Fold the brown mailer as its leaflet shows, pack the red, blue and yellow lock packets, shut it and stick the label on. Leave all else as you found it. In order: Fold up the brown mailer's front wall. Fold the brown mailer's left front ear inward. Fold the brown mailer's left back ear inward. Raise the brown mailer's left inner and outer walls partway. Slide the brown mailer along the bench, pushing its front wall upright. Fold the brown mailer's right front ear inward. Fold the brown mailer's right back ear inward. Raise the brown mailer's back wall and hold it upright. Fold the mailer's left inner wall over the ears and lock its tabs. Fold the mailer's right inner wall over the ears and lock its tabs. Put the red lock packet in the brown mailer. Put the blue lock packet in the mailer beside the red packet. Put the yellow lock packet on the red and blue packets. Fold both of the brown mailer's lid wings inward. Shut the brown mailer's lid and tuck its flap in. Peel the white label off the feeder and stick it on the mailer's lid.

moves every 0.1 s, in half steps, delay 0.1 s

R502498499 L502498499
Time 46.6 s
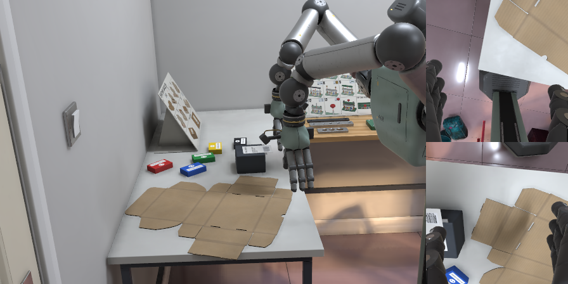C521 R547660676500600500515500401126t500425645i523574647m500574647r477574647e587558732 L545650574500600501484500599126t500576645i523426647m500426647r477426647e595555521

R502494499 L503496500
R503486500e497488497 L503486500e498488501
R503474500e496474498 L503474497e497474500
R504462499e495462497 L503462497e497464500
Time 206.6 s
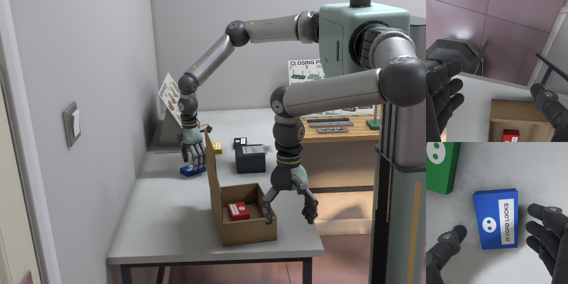C521 R464694709501600500560500420073t500452645i523545646m500543646r477545646e515577740 L537665542500600501401500483085t500552645i523450647m500449647r477449647e591568499

R503516500t500503500i500495500m500495500r500495500
Rt500504500i500495500m500495500r500495500
Rt500505500i500495500m500495500r500495500
Rt500505500i500495500m500495500r500495500
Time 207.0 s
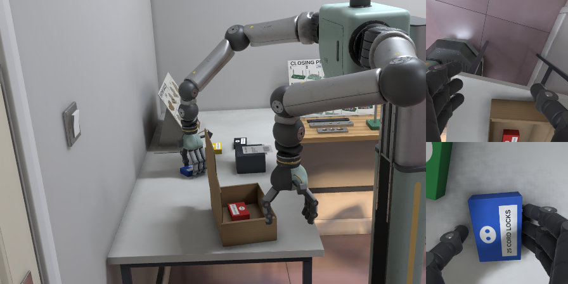C521 R464698709500600500560500420065t500455645i523539646m500537646r477540647e515580739 L537665542500600501401500483085t500552645i523450647m500449647r477449647e591568499

Rt500505500i500495500m500495500r500495500
Rt500505500i500495500m500495500r500495500
Rt500505500i500495500m500496500r500495500
Rt500501500i500495500m500500501r500495500
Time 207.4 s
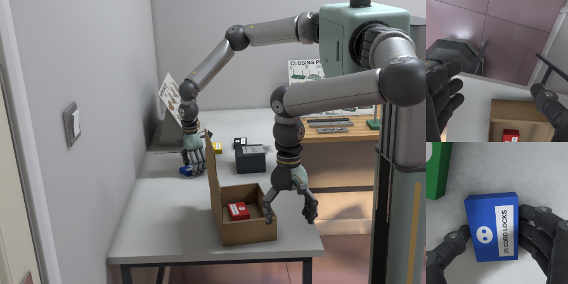C521 R464698709500600500560500420055t500460645i523534647m500532646r477534647e515579739 L537665542500600501401500483085t500552645i523450647m500449647r477449647e591568499

Ri500495500m500501500r500495500
Rt500502500i500499500m500499500r500499500
Rt500507499i500499499m500497499r500499499
Rt500511498i500497499m500495499r500497499
Rt500512498i500496499m500495499r500496499
Ri500494499m500495499r500495499
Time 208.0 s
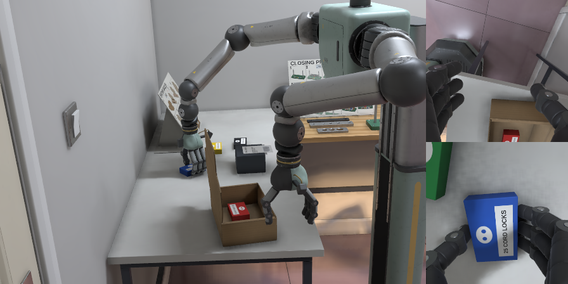C521 R464698709500600500560500420052t500461645i523531646m500531646r477531646e515579739 L537665542500600501401500483085t500552645i523450647m500449647r477449647e591568499

Rt500510499m500494499r500494499
hold
R502498499
hold
R503498500
hold
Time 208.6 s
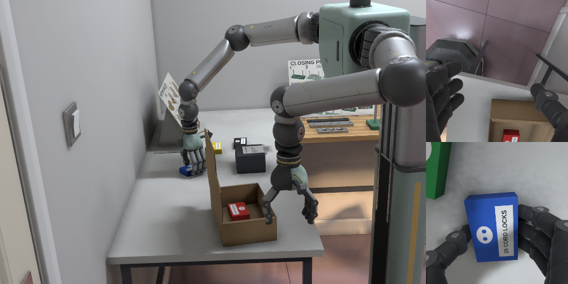C521 R464698709500600500560500420051t500462645i523531646m500531646r477531646e515580739 L537665542500600501401500483085t500552645i523450647m500449647r477449647e591568499

R504484499
R508452491498496501500
R516430473498492501500
R534432438500482500500e492456494
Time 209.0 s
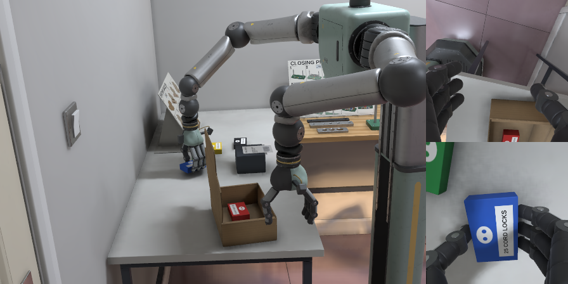C521 R465692707500600500561500421051t500462645i523531646m500531646r477531646e515577741 L537665542500600501401500483085t500552645i523450647m500449647r477449647e591568499

R550450411502474499500e485466473
R557462395500470500500e482476465
R560470392500470500500e480484456
R558474396500470500500e478488450
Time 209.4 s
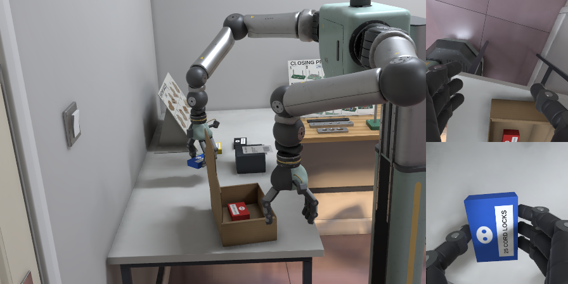C521 R475682688499600500575501434051t500462645i523531646m500531646r477531646e514569738 L537665542500600501401500483085t500552645i523450647m500449647r477449647e591568499

R558472393500470500500e477488438
R558472396499472498500e479488431
R559472395499472498500
R558474396500470500500
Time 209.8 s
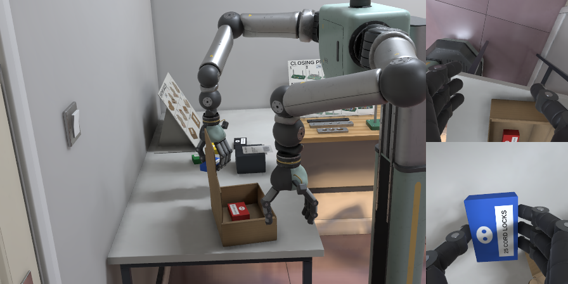C521 R487676664500600500588500452051t500462645i523531646m500531646r477531646e509566726 L537665542500600501401500483085t500552645i523450647m500449647r477449647e591568499

R558474393500468500500
R557476392499470498500
R551482391499470498500
R541494389500470500500e502502387
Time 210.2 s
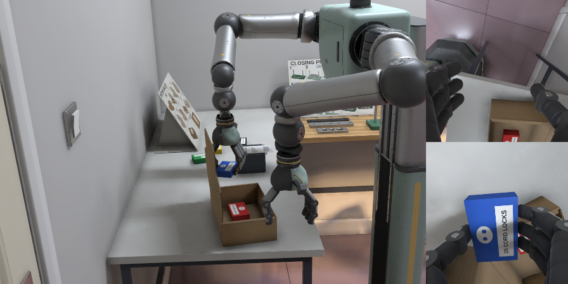C521 R499671640500600500596500474051t500462645i523531646m500531646r477531646e506564708 L537665542500600501401500483085t500552645i523450647m500449647r477449647e591569499

R533506386500470500500e509502380
R528514383500470500500
R522518382498470501500
R522518382498470501500
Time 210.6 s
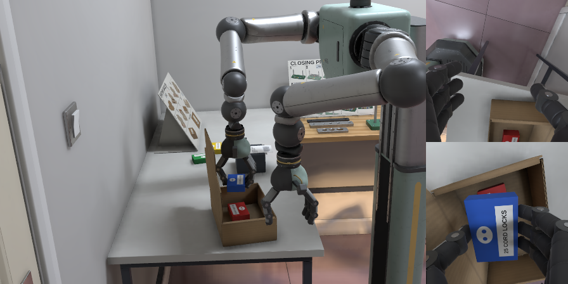C521 R506673614500600501600500496051t500462645i523531646m500531646r477531646e508565682 L537665542500600501401500483085t500552645i523450647m500449647r477449647e591568499

R521516394498472501500
R517512416498478501500
R511508445498486501500
R504502478
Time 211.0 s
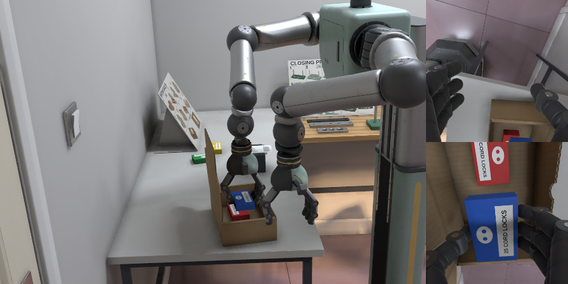C521 R510677593500600500599500515051t500462645i523531646m500531646r477531646e516570660 L537665542500600501401500483085t500552645i523450647m500449647r477449647e591568499

hold
R501498504
hold
hold
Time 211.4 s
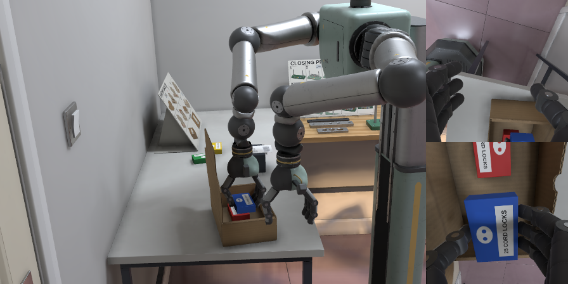C521 R510677591500600500599500516051t500462645i523531646m500531646r477531646e518570657 L537665542500600501401500483085t500552645i523450647m500449647r477449647e591568499

R503524503
R501550504500502500500
R500570503e515560490
R501574502e518574490
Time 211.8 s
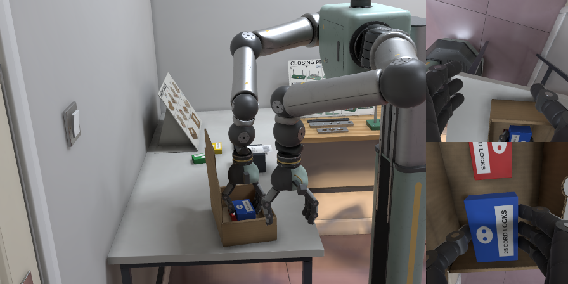C521 R510684591500600500599500515051t500462645i523531646m500531646r477531646e519574656 L537665542500600501401500483085t500552645i523450647m500449647r477449647e591568499

R503556503e516560494
R503532503e512536495
R503520503
R503518503
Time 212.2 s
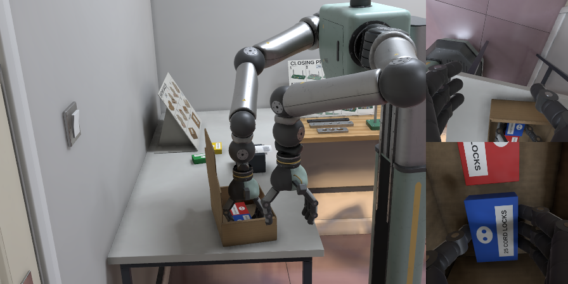C521 R510696591500600500599500515051t500462645i523531646m500531646r477531646e521586655 L537665542500600501401500483085t500552645i523450647m500449647r477449647e591568499

R501510502
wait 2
Rt500508499i500496499m500496499r500496499
Rt500503500i500499500m500499500r500499500
Rt500499500i500501500m500501500r500501500
hold
Rt500499500i500501500m500501500r500501500
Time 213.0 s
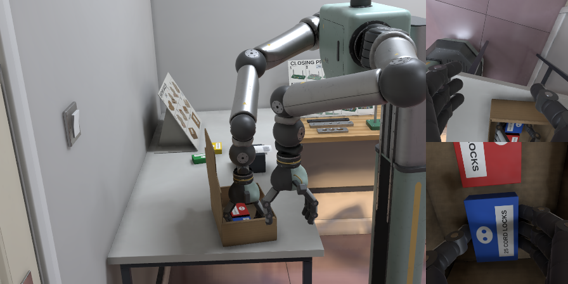C521 R510698591500600500599500515054t500460645i523532646m500532646r477532646e522588654 L537665542500600501401500483085t500552645i523450647m500449647r477449647e591568499

Rt500499500i500501500m500501500r500501500
Rt500497500i500503500m500503500r500503500
Rt500493500i500509500m500509500r500509500
Rt500490500i500512500m500512500r500512500
Rt500489500i500513500m500513500r500513500
Ri500510500m500510500r500510500
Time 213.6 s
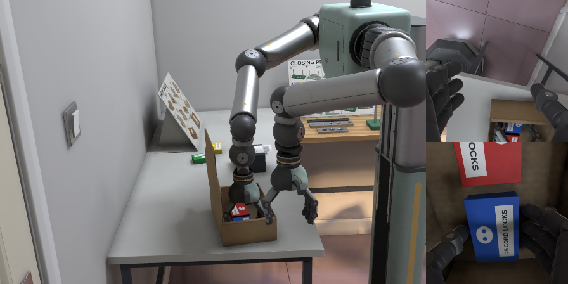C521 R510698591500600500599500515071t500453645i523542647m500542646r477542647e522588654 L537665542500600501401500483085t500552645i523450647m500449647r477449647e591568499

hold
Rt500499500
hold
Ri500501500m500501500
R503496503
R503490503
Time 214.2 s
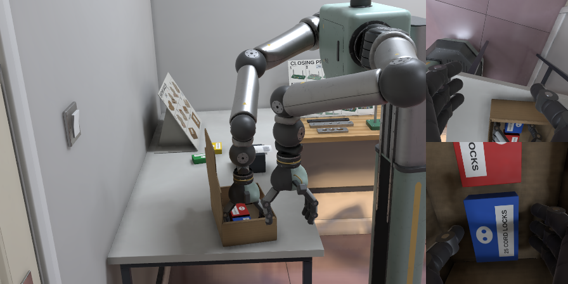C521 R510698591500600500599500515083t500448645i523549647m500549647r477549647e522588654 L537665542500600501401500483085t500552645i523450647m500449647r477449647e591568499

R503458503
R504422505
R505392509
R504384520
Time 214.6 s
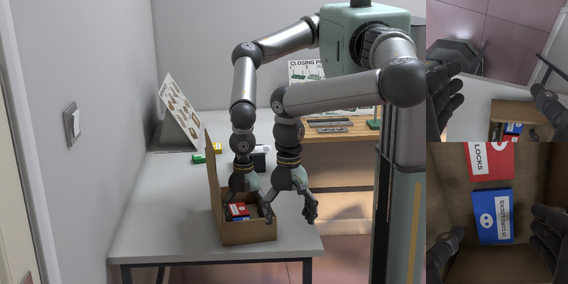C521 R510686591499600500599501515084t500448645i523550647m500550647r477549647e519583657 L537665542500600501401500483085t500552645i523450647m500449647r477449647e591568499

R495408558500502500500
R488448598e456448589
R483480624500504497500e461456604 Le499500498
R483496632e469474613
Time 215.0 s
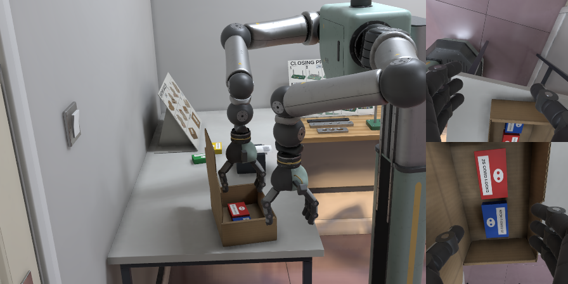C521 R508670606499600500599501514084t500448645i523550647m500550647r477549647e511569671 L537665542500600501401500483085t500552645i523450647m500449647r477449647e591568499

R486504632502504499500e477490613
R485504628e485494614
R483502629500502500500e495494616
R485504628500502500500e504504619
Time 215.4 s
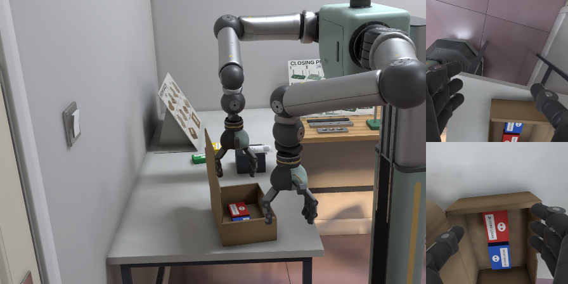C521 R504671634500600500599500512084t500448645i523550647m500550647r477549647e506565697 L537665542500600501401500483085t500552645i523450647m500449647r477449647e591569499

R483502629500504500500
R482504631
R482504631500502500500
R485504628502502499500
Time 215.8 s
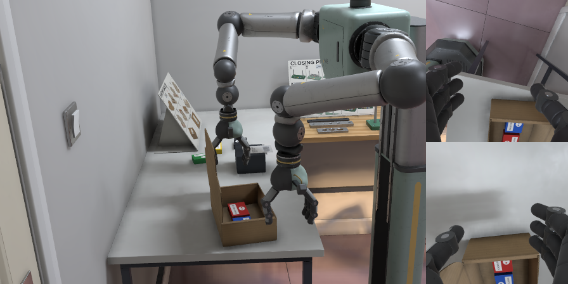C521 R500671662499600499600501510084t500448645i523550647m500550647r477549647e509565724 L537665542500600501401500483085t500552645i523450647m500449647r477449647e591569499

R485504628502504499500e543492598
R483504626e550490597
R480502626500502500500e556496592
R482504631500504500500e561500585
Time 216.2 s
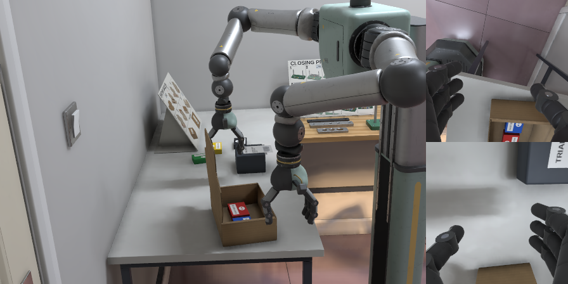C521 R496672690500600500600500508084t500448645i523550647m500550647r477549647e518563747 L537665542500600501401500483085t500552645i523450647m500449647r477449647e591569499

R483504629e564502579
R483504626501502502500e563506569
R482506625501502502500e561516561
R480508626500504500500e559520552
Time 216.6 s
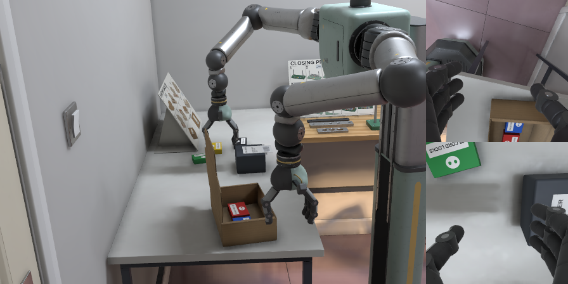C521 R492674718500600500600500506084t500448645i523550647m500550647r477549647e533564765 L537665542500600501401500483085t500552645i523450647m500449647r477449647e591569499

R482516628e550518542
R482526625501502502500
R482532622501502502500
R484534618501504502500
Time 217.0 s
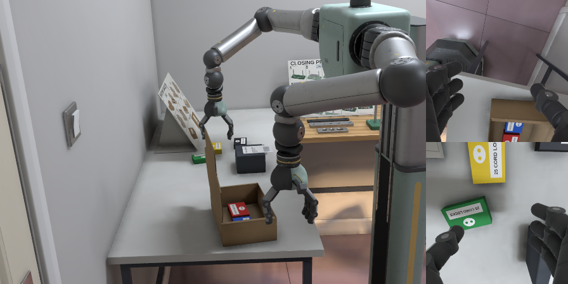C521 R488678746500600499600500504084t500448645i523550647m500550647r477549647e545568774 L537665542500600501401500483085t500552645i523450647m500449647r477449647e591569499

R487528594
R491520569
R496510535
hold
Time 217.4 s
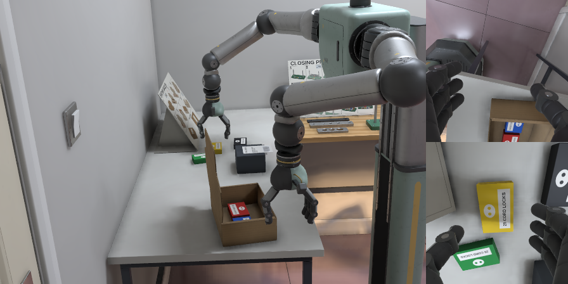C521 R486684764500600499600500502084t500448645i523550647m500550647r477549647e547571776 L537665542500600501401500483085t500552645i523450647m500449647r477449647e591569499

hold
hold
hold
hold
R503520500t500504500i500496500m500496500r500496500
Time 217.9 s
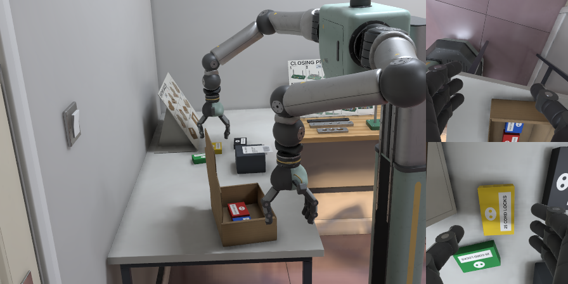C521 R485684765499600500600501502084t500448645i523550647m500550647r477549647e547571776 L537665542500600501401500483085t500552645i523450647m500449647r477449647e591569499

R504542502500502500500t500506500i500495500m500495500r500495500
R506550500t500505500i500495500m500495500r500495500
R503548500i500495500m500495500r500495500
R503538500500500500500t500502500i500495500m500495500r500495500
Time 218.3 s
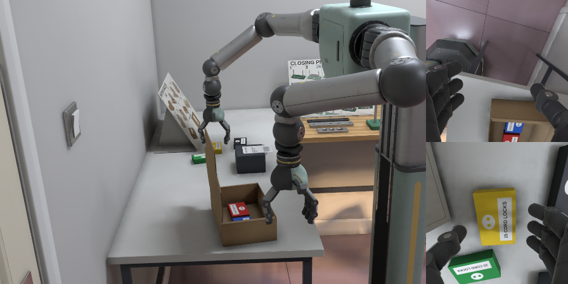C521 R486692765500600500600500501076t500452645i523546647m500546647r477545647e545574774 L537665542500600501401500483085t500552645i523450647m500449647r477449647e591569499

R503526500t500502500i500495500m500495500r500495500
R502512499t500503500i500495500m500495500r500495500
Rt500504500i500495500m500495500r500495500
R502498499t500505500i500495500m500495500r500495500
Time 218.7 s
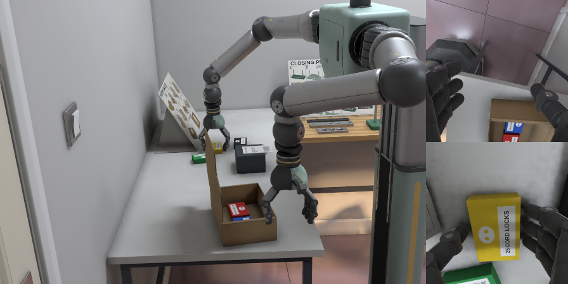C521 R486698765500600500600500501068t500454645i523540647m500540647r477540647e543577772 L537665542500600501401500483085t500552645i523450647m500449647r477449647e591569499

Rt500505500i500495500m500495500r500495500
Rt500505500i500495500m500495500r500495500
Rt500505500i500495500m500495500r500495500
Rt500505500i500495500m500495500r500495500
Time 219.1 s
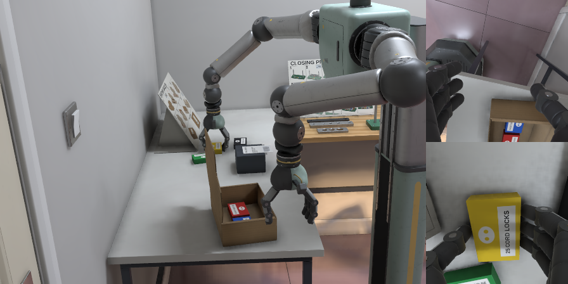C521 R486698765500600500600500501058t500459645i523535647m500535647r477534647e543577772 L537665542500600501401500483085t500552645i523450647m500449647r477449647e591569499

Rt500501500i500495500m500495500r500495500
Rt500502500i500499500m500499500r500499500
Rt500506499i500499499m500499499r500499499
Rt500511498i500497499m500497499r500497499
Rt500512498i500496499m500496499r500496499
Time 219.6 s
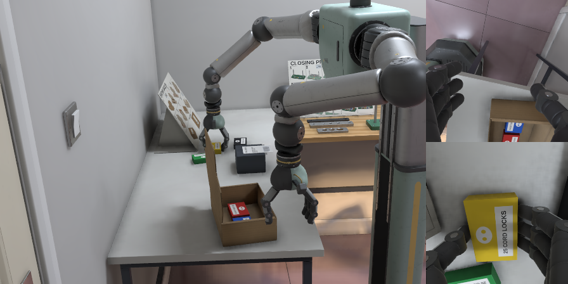C521 R486698765500600500600500501053t500461645i523532647m500532647r477532647e543577772 L537665542500600501401500483085t500552645i523450647m500449647r477449647e591569499

R503492497i500494499m500495499r500494499
R504460489m500494499
R506430473
R513428436500498500500
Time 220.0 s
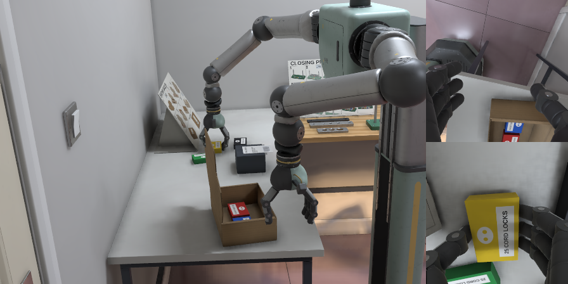C521 R486695764500600500600500501051t500463644i523532646m500532646r477532646e544576773 L537665542500600501401500483085t500552645i523450647m500449647r477449647e591569499

R518444399
R519456379500498500500
R521466372500496500500
R523470371
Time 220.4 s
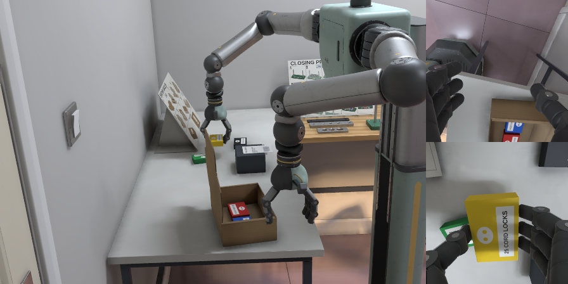C521 R489682745499600500600501502051t500463644i523532646m500532646r477531646e545572774 L537665542500600501401500483085t500552645i523450647m500449647r477449647e591569499

R521470372499496498500e447490461
R522470374
R522470374502498499500
R522472374500496500500
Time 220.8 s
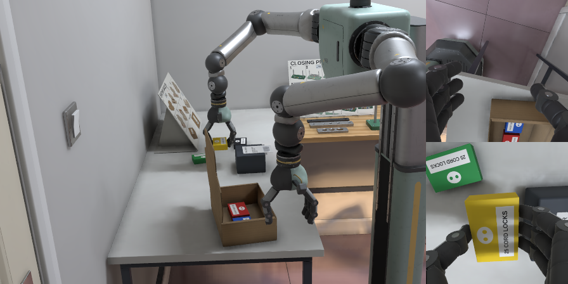C521 R493676717499600500600501505051t500463644i523532646m500532646r477531646e535570767 L537665542500600501401500483085t500552645i523450647m500449647r477449647e591569499

R522472374e434492428
R522476374499498498500e432492416
R520480374499496498500e434500406
R522490374e440504398
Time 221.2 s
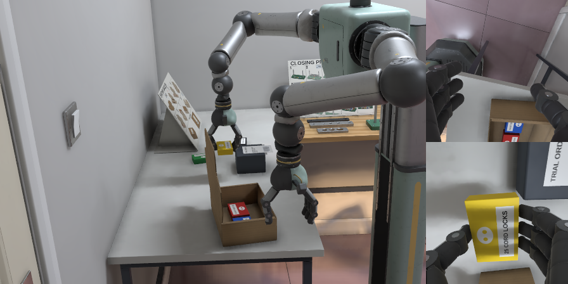C521 R497671689499600500600501507051t500463644i523532646m500532646r477531646e521569751 L537665542500600501401500483085t500552645i523450647m500449647r477449647e591569499

R524496373500498500500e446500387
R522498374500496500500e453486376
R521498372e461486374
R521498372
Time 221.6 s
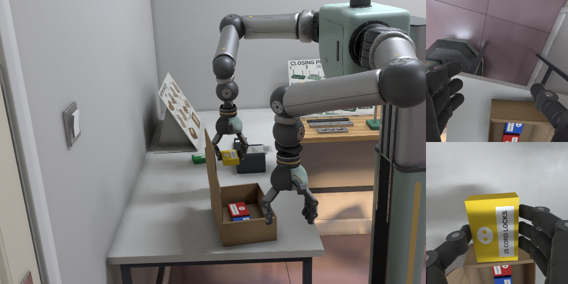C521 R501669661500600500600500510051t500463644i523532646m500532646r477531646e509568727 L537665542500600501401500483085t500552645i523450647m500449647r477449647e591569499

R523498371498496501500
R521498375
R521500375499496498500e507494371
R517510374e515488365
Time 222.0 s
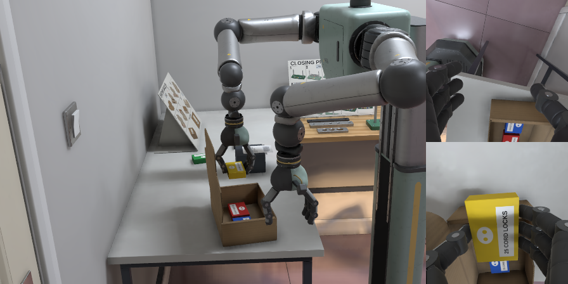C521 R506669633500600500599500512051t500463644i523532646m500532646r477531646e506569700 L537665542500600501401500483085t500552645i523450647m500449647r477449647e591569499

R512522380498496501500
R507532408
R501534443498498501500
R497520476
